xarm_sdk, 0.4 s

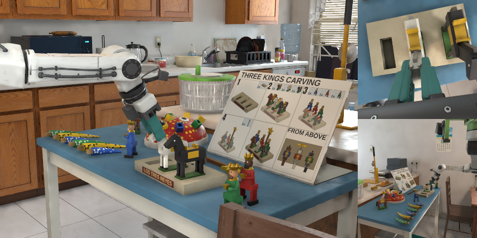R 831 248 132, 21 45 -87, 90 -44 -1, 16. Base. Camera 1445 -720 403, -48 85 -20, 87 49 0
arm.set_servo_cartesian([830.6, 247.8, 131.7, -179.6, -29.9, 63.8])
arm.set_gripper_position(145)
base.move(0.0, 0.0, 0.0)

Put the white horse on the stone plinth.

arm.set_servo_cartesian([829.9, 247.4, 131.3, -179.3, -29.5, 63.6])
arm.set_gripper_position(344)
base.move(0.1, -0.1, 0.0)
